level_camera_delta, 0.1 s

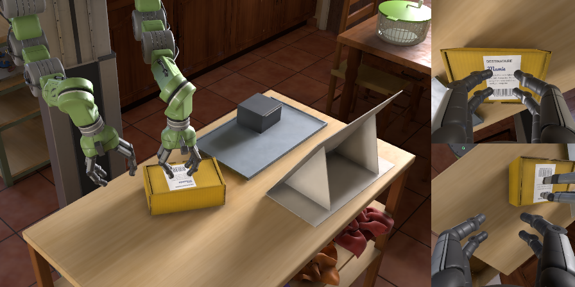R -235 890 1095, 29 95 7, 93 -30 22, 59, tips 19 -38 147, 18 38 147, -18 37 147, -18 -38 147. L -79 955 1195, 0 100 0, -97 0 -23, 36, tips 19 26 147, 18 -26 147, -18 -26 147, -18 26 147. Base. Camera 1068, 1 59 81, 100 -3 0

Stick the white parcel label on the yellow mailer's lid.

R493494482499500504501t500500500i500500500m500500500r500500500 L500500500500500500501t500500500i500500500m500500500r500500500
